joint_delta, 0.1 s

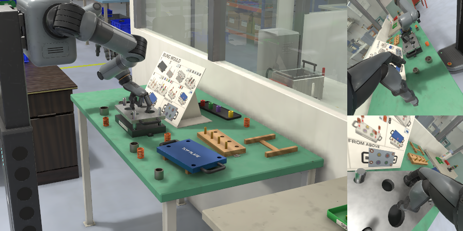R joints 67 5 -102 83 49 -97 152, 452 80 83, -2 -2 -100, 65 -76 0, 53, tips 16 13 124, 27 83 125, 6 82 125, -13 42 57. L joints -4 59 21 93 97 -99 -75, 421 499 252, -1 -1 -100, -26 96 -1, 96, tips 17 13 122, 29 -106 123, 6 -107 125, -18 -107 121. Torso joints 821. Base. Camera -330 -2001 828, 39 86 -33, 91 -42 -1

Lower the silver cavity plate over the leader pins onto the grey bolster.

R488489488478492516500485t503533492i499482498m500484496r500499501 L496500503504501500500500 B500500500
